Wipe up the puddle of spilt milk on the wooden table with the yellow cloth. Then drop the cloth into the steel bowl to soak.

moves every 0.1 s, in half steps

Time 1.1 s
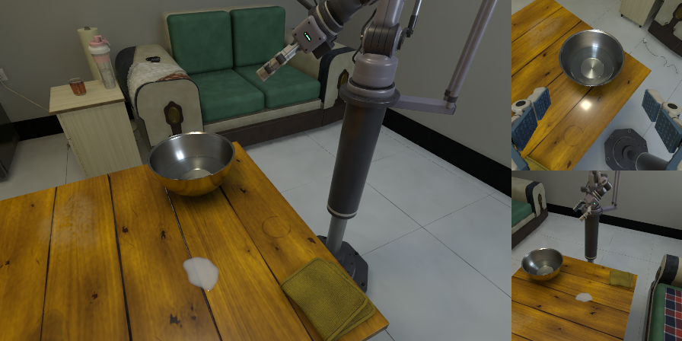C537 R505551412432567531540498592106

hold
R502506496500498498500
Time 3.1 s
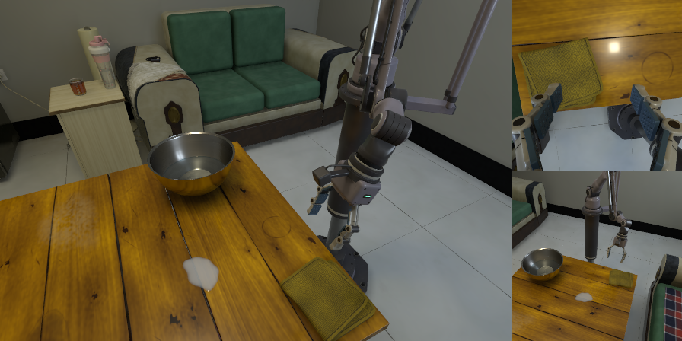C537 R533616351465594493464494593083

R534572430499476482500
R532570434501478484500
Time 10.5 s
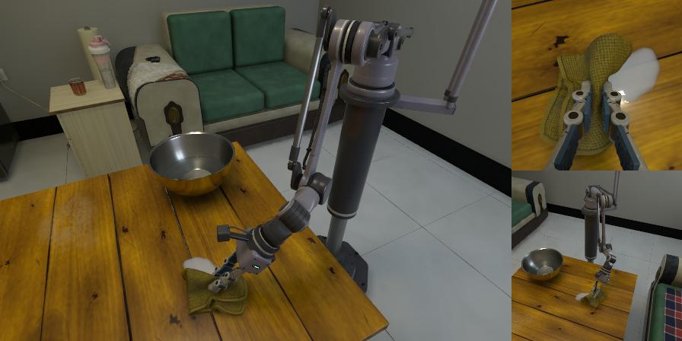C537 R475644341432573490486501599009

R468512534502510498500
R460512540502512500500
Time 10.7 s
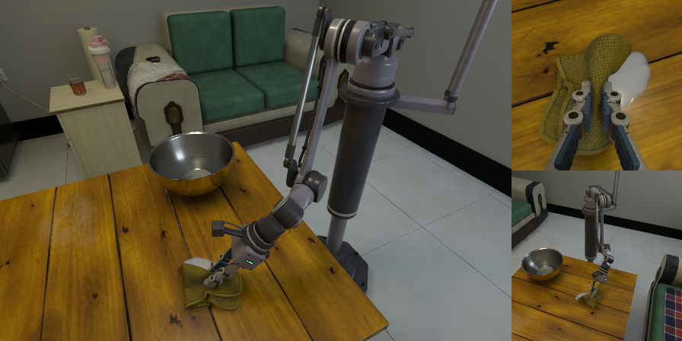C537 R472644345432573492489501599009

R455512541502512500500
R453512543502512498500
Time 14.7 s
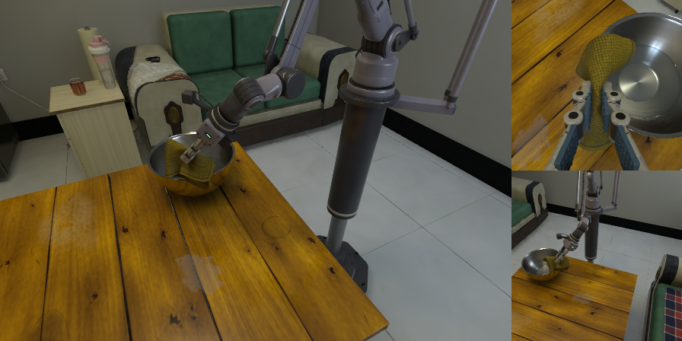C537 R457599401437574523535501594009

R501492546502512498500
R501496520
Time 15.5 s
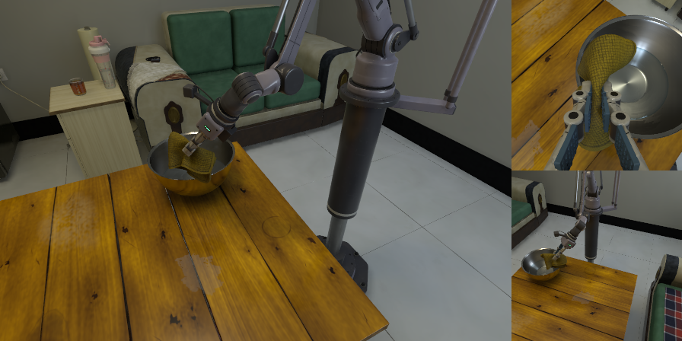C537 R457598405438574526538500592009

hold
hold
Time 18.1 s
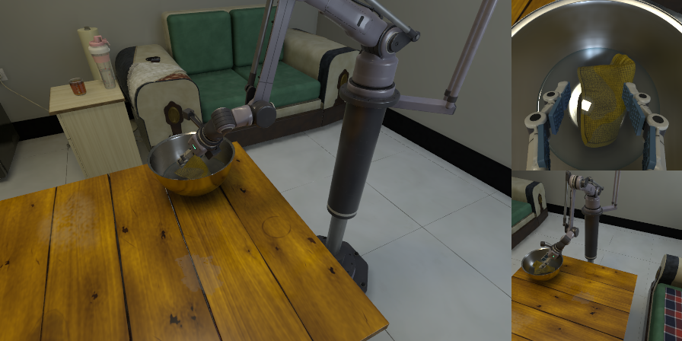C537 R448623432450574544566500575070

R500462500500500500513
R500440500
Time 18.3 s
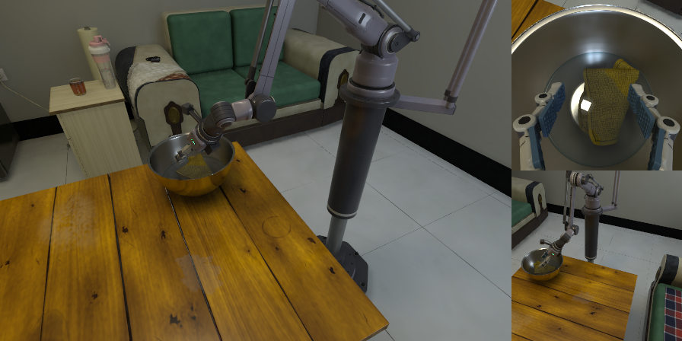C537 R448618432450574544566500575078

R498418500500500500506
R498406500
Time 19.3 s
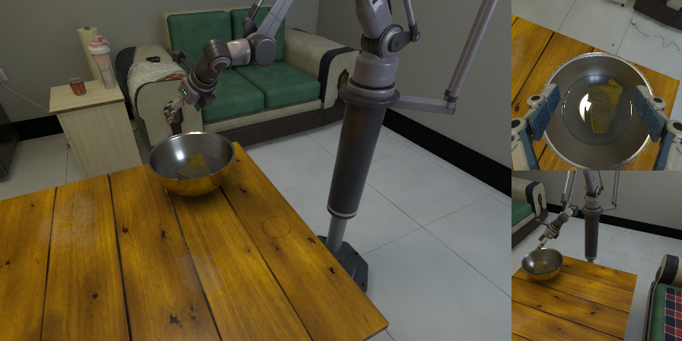C537 R448587432450575544566500575090

hold
hold
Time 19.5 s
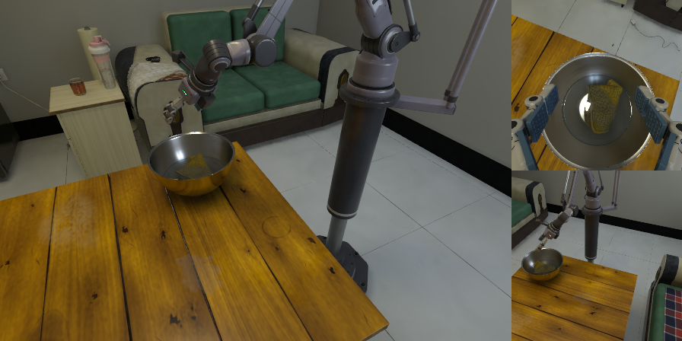C537 R448587432450574544566500575091

hold
hold
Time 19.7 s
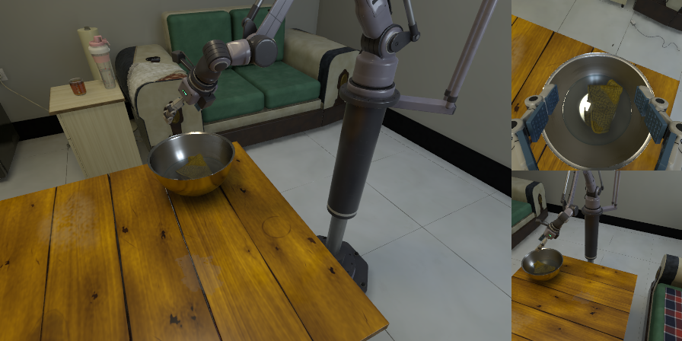C537 R448587432450574544566500575091

hold
hold
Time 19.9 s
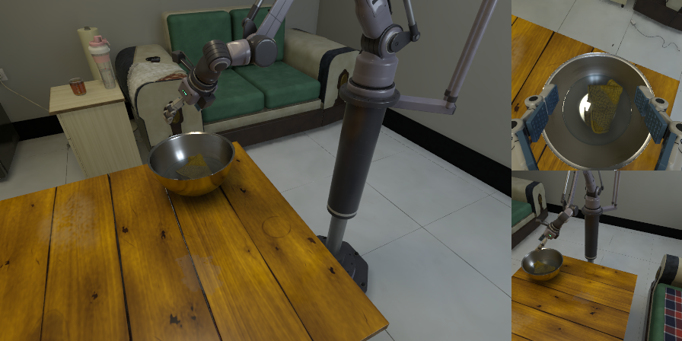C537 R448587432450574544566500575091

hold
hold
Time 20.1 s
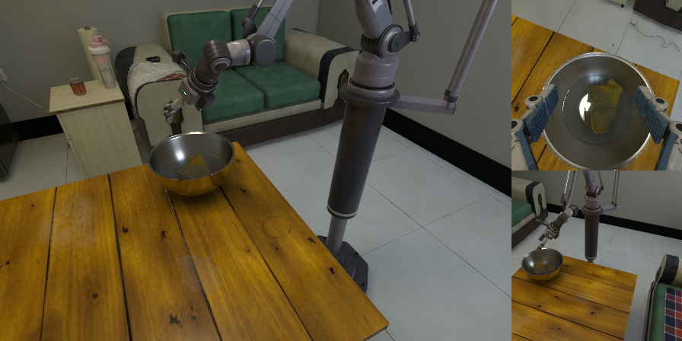C537 R448587432450574544566500575091

hold
hold
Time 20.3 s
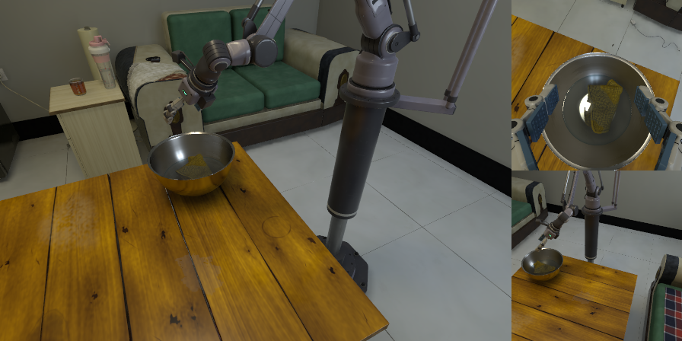C537 R448587432450574544566500575091

hold
hold
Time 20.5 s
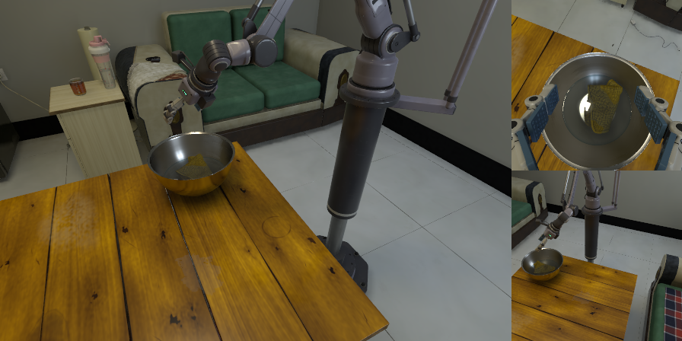C537 R448587432450574544566500575091

hold
hold
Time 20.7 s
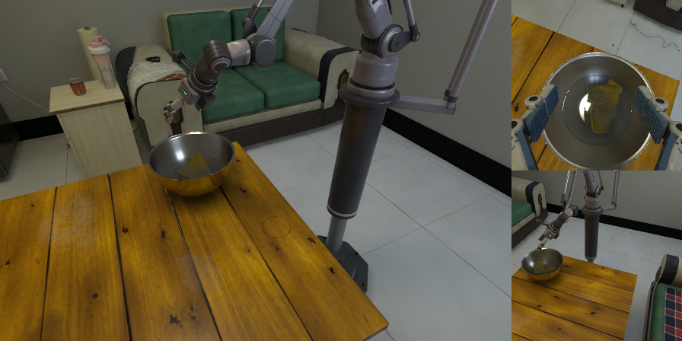C537 R448587432450574544566500575091

done
